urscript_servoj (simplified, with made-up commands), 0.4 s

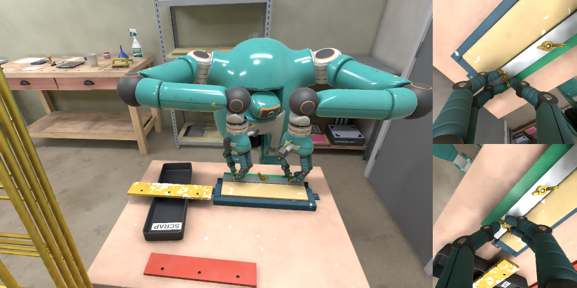R joints 100 53 -74 118 91 -87 43, 398 -80 56, 0 0 -100, 72 69 0, 12, tips 0 -16 145, 12 8 145, -12 18 147. L joints 92 51 -65 117 -92 95 -48, 404 90 55, 0 1 -100, -68 -73 -1, 11, tips 0 16 145, 12 -17 147, -12 -7 144. Torso joints 443. Base. Camera 980 -69 525, -84 -10 -53, -10 99 -4
right: servoj([1.7473, 0.9172, -1.2929, 2.0623, 1.5910, -1.5136, 0.7564])
right: rq_move(231)
right: set_thumb([0.000, -0.016, 0.145])
right: set_index([0.012, 0.008, 0.145])
right: set_middle([-0.012, 0.018, 0.147])
left: servoj([1.6068, 0.8916, -1.1260, 2.0442, -1.6083, 1.6589, -0.8355])
left: rq_move(233)
left: set_thumb([0.000, 0.016, 0.145])
left: set_index([0.012, -0.017, 0.147])
left: set_middle([-0.012, -0.007, 0.144])
set_torso([0.443])
set_base([0.000, 0.000, 0.0000])

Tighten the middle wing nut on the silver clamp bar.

right: servoj([1.7811, 0.9366, -1.2566, 2.0561, 1.6457, -1.5471, 0.6457])
right: rq_move(144)
right: set_thumb([0.000, -0.039, 0.145])
right: set_index([0.012, 0.038, 0.146])
right: set_middle([-0.012, 0.040, 0.146])
left: servoj([1.6419, 0.8875, -1.0995, 2.0333, -1.5625, 1.6887, -0.6488])
left: rq_move(172)
left: set_thumb([0.000, 0.030, 0.145])
left: set_index([0.012, -0.029, 0.146])
left: set_middle([-0.012, -0.027, 0.146])
